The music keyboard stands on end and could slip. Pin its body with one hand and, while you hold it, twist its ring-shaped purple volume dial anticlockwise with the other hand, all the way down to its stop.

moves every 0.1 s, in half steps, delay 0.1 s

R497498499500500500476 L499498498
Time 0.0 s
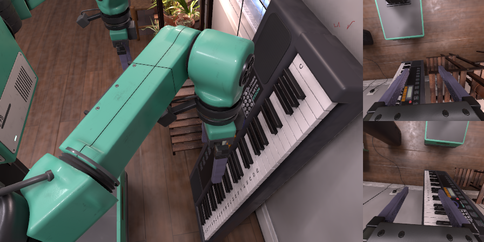C552 R509614312500600500485500599080e455564261 L456626394500600500485500599080e409577447

R503510512508498495500 L509496496504502495500
R510526534519494485500 L527490494511504488500
R521546561533492474500 L552482488518508481500
R530562586548494464500 L574476482527512472500
R532566596555502459500 L589470480531516468500
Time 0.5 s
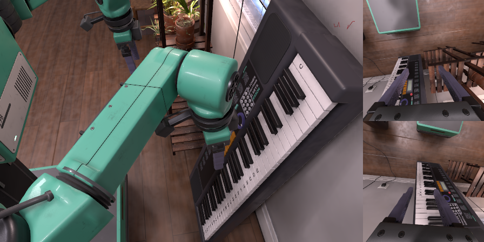C552 R512620320510599514481489597056e454568258 L462625392508599508488493599080e415576445

R532562596555510459500 L597466480533520466500
R530556593551516462500 L597464480533522466500
R527550585547522467500 L595464481532524469500
R522544577541528468500 L596462482532526469500
R519542569535532470500 L596462482531526470500
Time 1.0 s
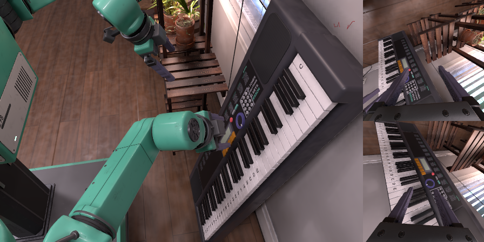C552 R521637345546573551480453586056e451585253 L488616387539586531500466594080e431570432

R517540563530536469500 L596460482529526471500
R521538553524544467500e482616574 L598460481529528471500
R520532545519548466500 L599458480528528470500
R517526537510548465500 L601458482527528468500
R510520527504544466500 L596458482524528470500
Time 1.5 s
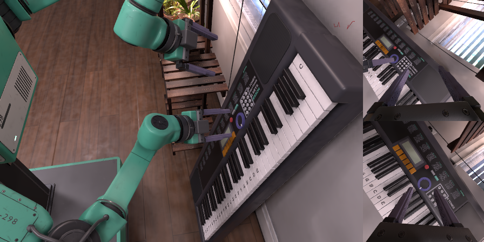C552 R527649361583541538495437577056e448614270 L518605381571559539509438578080e439565421

R505512518500536471500 L588462485520526472500
R500504512498526479500 L573468488518522476500e507488481
R499500506498514487500 L556474490512516482500e504480481
R498498501500506493500 L536480493506510487500e502482484
L517490496504506492500e501488490
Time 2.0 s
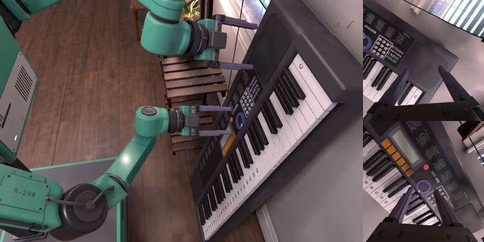C552 R529651365596522516502437578056e444623290 L538596377587537532508424565080e441562414

L506496498e502492492
hold
hold
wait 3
L497496499
R499496498
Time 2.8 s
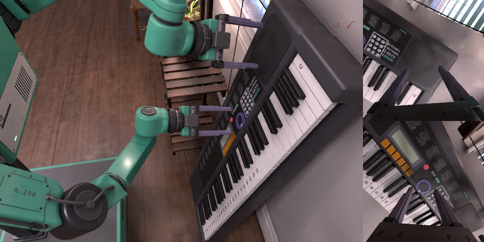C552 R529651365596522515502437577056e444624290 L540596377589535531508423563080e441559413

hold
L497498499
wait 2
R506500501 L508500502
R514502503498502501500 L521502503
R519502504 L527506504
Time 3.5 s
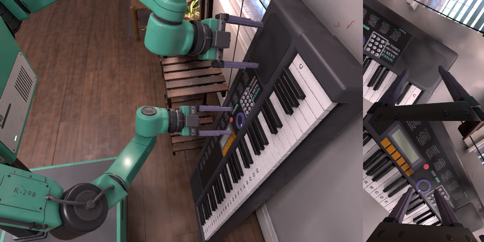C552 R529651365596522515502437577056e444623290 L541595377589534531508423564080e441560413

R521502503 L527506504
R518502502 L519502504e505498485
R516502502 L513500501e501492487
R513502501 L507498500e502498492
R508500502 L503500501e501500494
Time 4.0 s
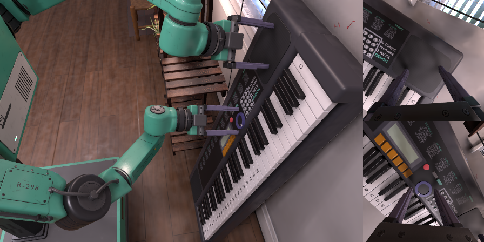C552 R535653366596523514503437578056e445622294 L547597378589534530508423564080e443560409

R506500501 L503500501
R504498499 L503498501
R502498499 L503500501
R502500499 L504500502
hold
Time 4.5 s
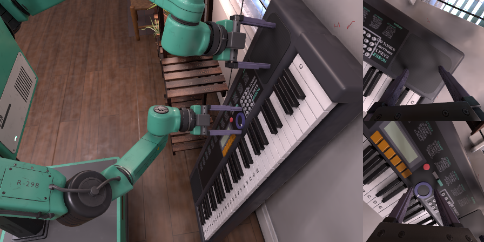C552 R537653366596523514503437578056e446622296 L548597378589535530508423564080e443560408

hold
hold
hold
R498500501500500500487
hold
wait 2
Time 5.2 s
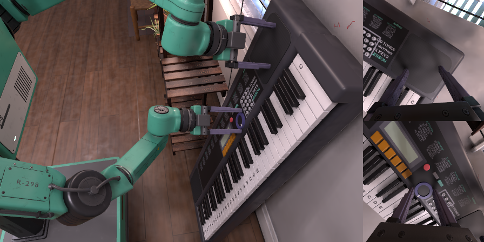C552 R537653366596523514503437578049e446622296 L548597378589535530508423564080e443560408

R500498500498500501500 L504502502
R500498500484496498490e509492499
R500498500462492494500
R500500500437486491500
R500500500417480487500
R500500500407478487500e516480499
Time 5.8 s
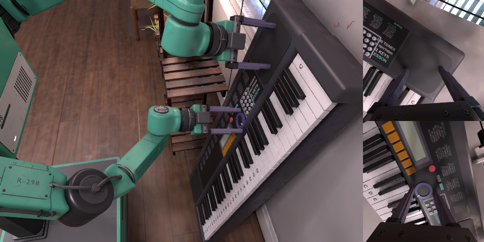C552 R537653366596523514495461592049e447620295 L548597378589535530508423564080e443560408

R500500500405478486500
R500500500404476484500
R500500500404476484500e516478499
R499500498405476486500
R499500498405478486500
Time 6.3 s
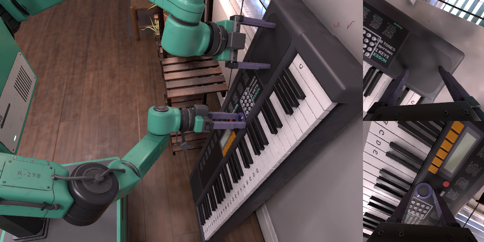C552 R537653367596523514476549584049e452615295 L548597378589535530508423564080e443560408

R499500498405476486500e516476502
R501498497405476486500
R501498497405478486500 L504500502
R501498497403478487500e516472506
R501498497403478487500
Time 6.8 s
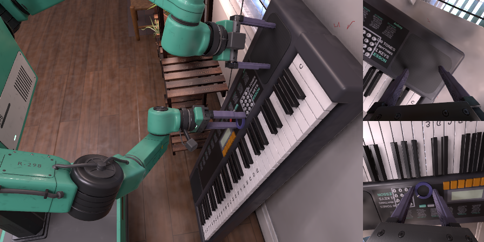C552 R537653367596522515477597506049e455609296 L548597378589535530508423564080e443560408

R501498497405478486500
R501496497405478486500
R501496497405478486500e506484506
R501496497413480488500e501498502
R501496497426484489500
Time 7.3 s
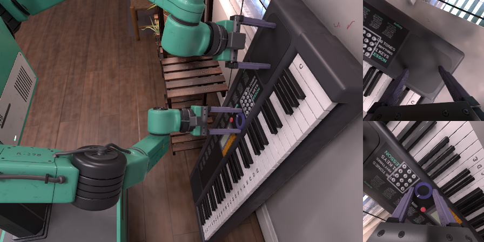C552 R537653367596523515494571429049e458603298 L548597378589535530508423564080e443560408

R501496497448490491500e499504503
R501496497472496494500
hold
R500498500496500498500
hold
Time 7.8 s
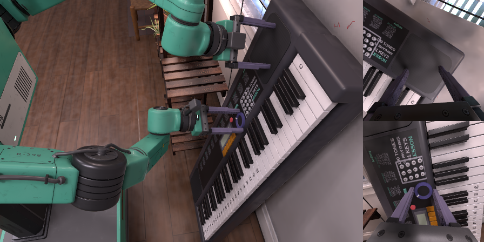C552 R537653366596523515508528404049e458603298 L548597378589535530508423564080e443560408

hold
R500498500498500501510
R502498499498500501505
hold
hold
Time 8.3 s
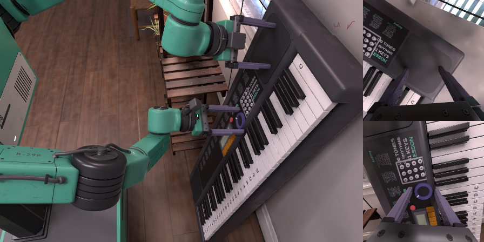C552 R537653366596523514508527404057e458603298 L548597378589535530508423564080e443560408

R493498500
R483496497
R471492495 L498500501
R452488493 L490498499
R441486491 L472492497
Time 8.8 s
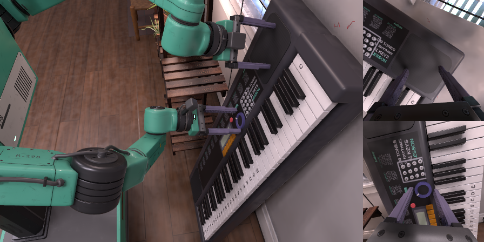C552 R534652366596523514508527404054e459602296 L548597378589535530508423564080e443560408

R437482491 L450484492499500498500
R444484491501500497500 L437482491
R458490494 L437484491
R475494495 L447486492
R489496498 L460490493
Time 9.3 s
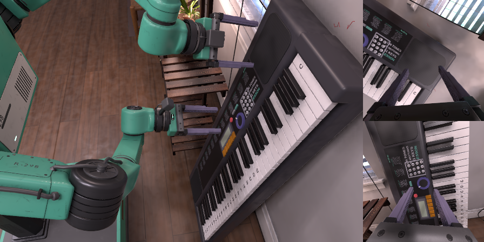C552 R519649364596523515508527404054e459602290 L536594376589534530508424564080e439555414

L472494494
hold
hold
L498498501
hold
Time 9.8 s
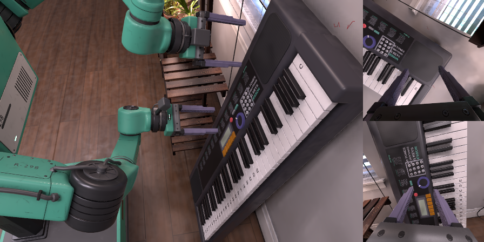C552 R518649363596523514508527404054e459602290 L530593375589534530508424564080e437553415

R497498499
hold
hold
hold
hold
hold
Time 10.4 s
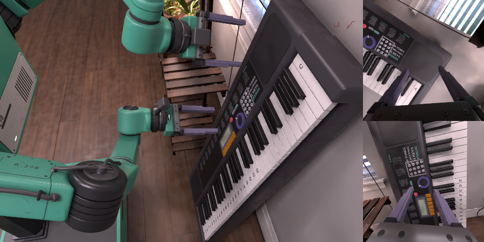C552 R518649363596523514508527404054e459602290 L530593376589534530508424564080e437553416

hold
hold
hold
hold
hold
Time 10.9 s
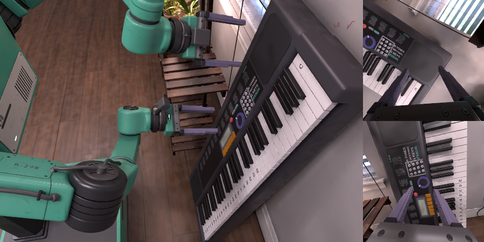C552 R518649363596523514508527404054e459602290 L530593376589534530508424564080e437553416

done
